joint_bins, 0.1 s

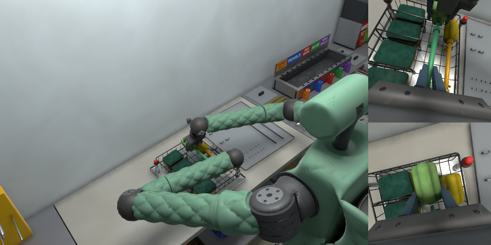R joints 59 26 -75 101 44 -88 68, 790 7 913, 34 1 -94, 2 -100 0, 50. L joints 67 32 -100 127 21 -92 100, 611 5 916, 64 1 -77, 1 -100 0, 13. Torso joints 786. Base. Camera -216 740 2171, 62 -43 -66, -61 -79 -6

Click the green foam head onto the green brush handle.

127 128 128 130 127 126 131 78 128 128 128 128 128 128 128 0 128 128 128 128
